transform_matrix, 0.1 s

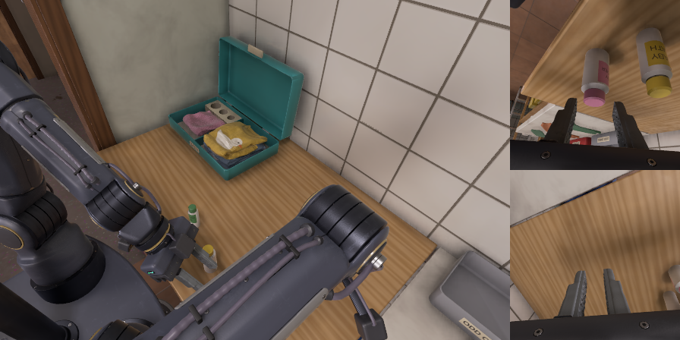R 365 -363 211, 26 3 -97, -90 38 -23, 20. L 256 -175 105, 30 -57 -77, 89 46 0, 42. Base. Camera 125 -417 670, 52 48 -71, 70 -72 3
right matrix: -0.359 -0.897 0.257 0.365 -0.925 0.379 0.032 -0.363 -0.127 -0.226 -0.966 0.211; gripper: 0.020
left matrix: -0.358 0.886 0.295 0.256 0.681 0.464 -0.566 -0.175 -0.639 -0.002 -0.770 0.105; gripper: 0.042
base: 0.000 0.000 0.000

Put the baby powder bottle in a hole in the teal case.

right matrix: -0.359 -0.897 0.257 0.365 -0.925 0.379 0.033 -0.362 -0.127 -0.226 -0.966 0.211
left matrix: -0.356 0.887 0.294 0.262 0.682 0.462 -0.567 -0.187 -0.639 -0.001 -0.769 0.089
